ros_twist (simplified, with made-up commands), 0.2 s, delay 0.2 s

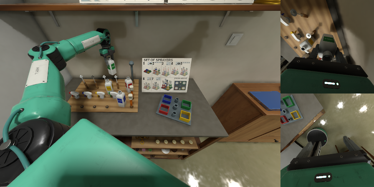R 451 -366 1293, 0 0 -100, 0 -100 0, 110. L 647 622 1099, 0 0 -100, 99 -10 0, 53. Base. Head 29 46. Camera 125 40 1487, 61 34 -72, 49 -87 0

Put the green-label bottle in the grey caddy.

right_twist: {linear: {x: 0.000, y: 0.000, z: 0.000}, angular: {x: 0.00, y: 0.00, z: 0.00}}
right_gripper: {position: 0.110}
left_twist: {linear: {x: -0.016, y: -0.219, z: 0.071}, angular: {x: 0.00, y: -0.01, z: 0.07}}
left_gripper: {position: 0.043}
cmd_vel: {linear: {x: 0.000, y: 0.000}, angular: {z: 0.00}}
head: {pan: 0.00, tilt: 0.00}
